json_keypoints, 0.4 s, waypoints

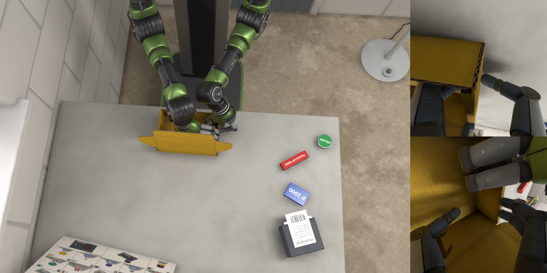R 540 72 52, 14 63 -76, -3 77 64, 67, tips 0 -41 140, 12 44 142, -12 42 141. L 490 112 9, 26 -13 -96, 5 99 -12, 7, tips 0 11 126, 12 -13 129, -12 -13 129. Base. Camera 969 107 1435, -30 -3 -95, -8 100 -1
{"right": {"points": [523.1, -3.6, 143.7, 541.1, 39.0, 24.8, 538.5, 105.7, 79.9], "thumb": [0.0, -41.0, 140.2], "index": [11.5, 43.8, 141.6], "middle": [-11.5, 41.6, 140.8]}, "left": {"points": [458.9, 126.6, 124.2, 491.0, 125.1, 7.8, 489.7, 97.9, 11.0], "thumb": [0.0, 11.5, 126.2], "index": [11.5, -13.1, 129.4], "middle": [-11.5, -12.9, 129.5]}, "base": [0.0, 0.0, 0.000]}

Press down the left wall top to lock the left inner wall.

{"right": {"points": [521.5, -1.8, 125.4, 536.7, 37.8, 7.6, 536.2, 96.3, 48.9], "thumb": [0.0, -40.4, 139.7], "index": [11.5, 4.5, 130.6], "middle": [-11.5, 9.4, 135.8]}, "left": {"points": [463.7, 127.2, 123.5, 495.4, 124.5, 7.1, 494.3, 99.7, 10.1], "thumb": [0.0, 11.0, 126.0], "index": [11.5, -12.2, 129.2], "middle": [-11.5, -11.7, 129.1]}, "base": [0.1, -0.1, 0.000]}
